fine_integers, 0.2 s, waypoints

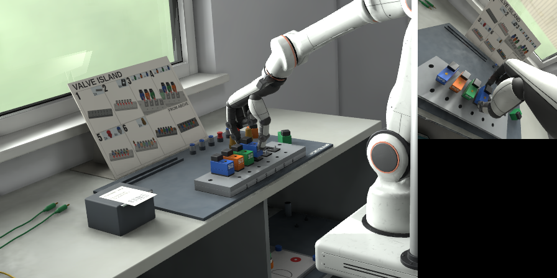R 508 -41 89, 2 -8 -100, 100 1 2, 31, tips 22 30 176, 22 100 178, 9 64 89, -14 61 79, -31 59 72. Base. Camera -564 1422 656, 61 -74 -29, -78 -62 -8
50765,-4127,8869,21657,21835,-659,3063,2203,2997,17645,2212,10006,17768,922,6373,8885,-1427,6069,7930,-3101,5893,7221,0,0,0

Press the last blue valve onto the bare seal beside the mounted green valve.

50742,-4110,8587,21656,21829,-645,1545,2604,6981,16452,2655,6301,16556,920,6376,8875,-1450,6112,7879,-3012,5851,7282,1,-9,-1
